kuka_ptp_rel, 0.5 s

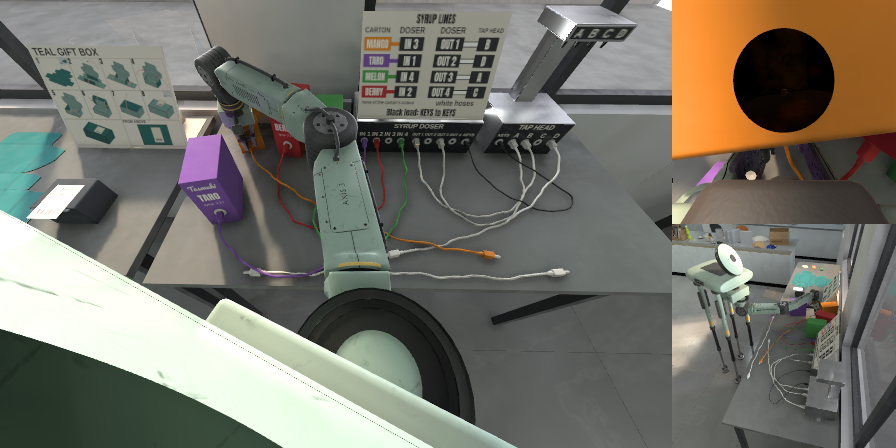R joints -25 95 -89 53 85 -84 40, 689 557 62, 17 13 -98, 62 -79 0, 15. Torso joints 606. Base. Head 24 57. Camera 220 28 542, 50 22 -84, 41 -91 0

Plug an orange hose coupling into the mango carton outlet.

PTP_REL {A1 2.07, A2 0.23, A3 0.36, A4 4.44, A5 -0.16, A6 -0.42, A7 2.37}
GRIP(9.1)
